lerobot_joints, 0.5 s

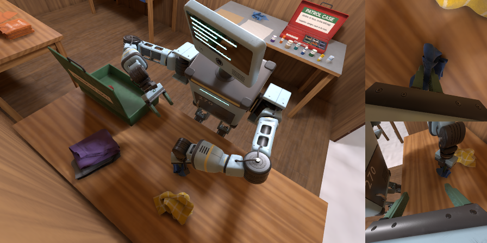R joints 116 82 -79 139 128 -56 -40, 326 -179 249, -1 77 -64, 100 -1 -3, 91. L joints 119 14 -109 99 -86 78 119, 437 39 41, -8 10 -99, 59 -80 -12, 13. Torso joints 407. Base. Camera 785 160 941, -53 -26 -81, -57 81 11
{"right_j1.pos": 115.5, "right_j2.pos": 82.4, "right_j3.pos": -79.2, "right_j4.pos": 138.9, "right_j5.pos": 128.4, "right_j6.pos": -55.9, "right_j7.pos": -39.8, "right_grip.pos": 83, "left_j1.pos": 119.1, "left_j2.pos": 14.2, "left_j3.pos": -108.7, "left_j4.pos": 98.6, "left_j5.pos": -86.2, "left_j6.pos": 77.7, "left_j7.pos": 119.2, "left_grip.pos": 12, "t1.pos": 407.3, "forward.pos": 0.0, "left.pos": 0.0, "turn_left.pos": 0.0}

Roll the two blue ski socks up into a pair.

{"right_j1.pos": 115.5, "right_j2.pos": 82.4, "right_j3.pos": -79.2, "right_j4.pos": 138.9, "right_j5.pos": 128.5, "right_j6.pos": -55.9, "right_j7.pos": -39.8, "right_grip.pos": 83, "left_j1.pos": 117.1, "left_j2.pos": 2.4, "left_j3.pos": -110.0, "left_j4.pos": 79.8, "left_j5.pos": -76.4, "left_j6.pos": 91.8, "left_j7.pos": 112.2, "left_grip.pos": 7, "t1.pos": 407.3, "forward.pos": -0.1, "left.pos": -0.1, "turn_left.pos": 0.0}
